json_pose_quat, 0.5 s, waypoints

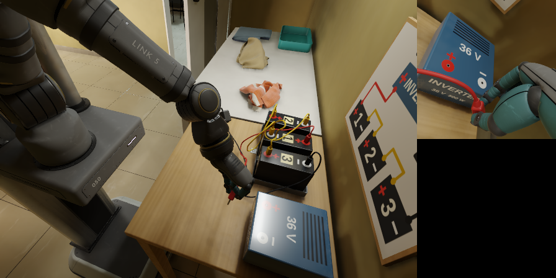R 518 16 152, -4 -3 -100, 91 -41 -3, 2, tips 11 29 104, 14 49 105, 5 38 53. Base. Camera 532 -217 545, -22 67 -71, 95 32 2
{"arm": {"position": [0.518, 0.016, 0.152], "rotation": [0.000, -0.838, -0.545, 0.025], "gripper": 0.002, "thumb": [0.011, 0.029, 0.104], "index": [0.014, 0.049, 0.105], "middle": [0.005, 0.038, 0.053]}, "base": [0.000, 0.000, 0.000]}

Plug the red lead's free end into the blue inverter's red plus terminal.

{"arm": {"position": [0.574, 0.040, 0.172], "rotation": [0.167, -0.795, -0.537, -0.226], "gripper": 0.000, "thumb": [0.017, 0.054, 0.092], "index": [0.018, 0.025, 0.093]}, "base": [0.000, 0.000, 0.001]}
